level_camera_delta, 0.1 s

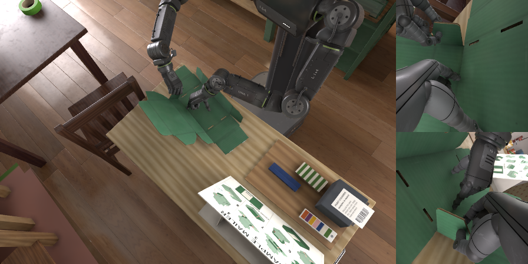R -213 1018 613, -22 95 -21, 69 0 -72, 0, tips 13 33 91, 16 44 92, 5 38 53, -8 35 47, -18 35 43. L -116 1060 555, -5 95 -31, 99 2 -11, 59, tips 10 9 103, 14 -88 104, 5 -37 62, -8 -33 56, -18 -33 50. Base. Camera 1071, -10 92 38, 99 11 0

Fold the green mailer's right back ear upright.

R505503504500500501501t505519486i505482485m500500500r500500500l501499501 L500513498500498496485t513496502i504499500m500500500r500500500l500500501 B500500500
